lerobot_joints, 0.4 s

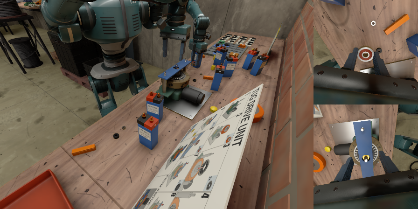R joints 113 -6 -98 90 -67 81 -22, 339 119 1082, 0 0 -100, -91 -41 0, 64. L joints 78 105 -92 137 -98 78 110, 248 389 957, 0 -1 -100, 98 -22 0, 38. Torso joints 440. Base. Camera 789 -303 1315, -62 46 -64, 59 80 1
{"right_j1.pos": 112.6, "right_j2.pos": -5.6, "right_j3.pos": -97.5, "right_j4.pos": 90.5, "right_j5.pos": -67.3, "right_j6.pos": 80.6, "right_j7.pos": -21.7, "right_grip.pos": 59, "left_j1.pos": 78.1, "left_j2.pos": 104.8, "left_j3.pos": -92.0, "left_j4.pos": 137.1, "left_j5.pos": -97.7, "left_j6.pos": 78.4, "left_j7.pos": 110.5, "left_grip.pos": 34, "t1.pos": 439.9, "forward.pos": 0.0, "left.pos": 0.0, "turn_left.pos": 0.0}

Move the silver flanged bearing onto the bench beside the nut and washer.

{"right_j1.pos": 111.3, "right_j2.pos": -12.3, "right_j3.pos": -99.1, "right_j4.pos": 84.7, "right_j5.pos": -67.4, "right_j6.pos": 78.9, "right_j7.pos": -14.1, "right_grip.pos": 59, "left_j1.pos": 73.4, "left_j2.pos": 100.3, "left_j3.pos": -102.5, "left_j4.pos": 132.7, "left_j5.pos": -108.2, "left_j6.pos": 66.7, "left_j7.pos": 113.2, "left_grip.pos": 0, "t1.pos": 439.4, "forward.pos": 0.0, "left.pos": 0.0, "turn_left.pos": 0.0}
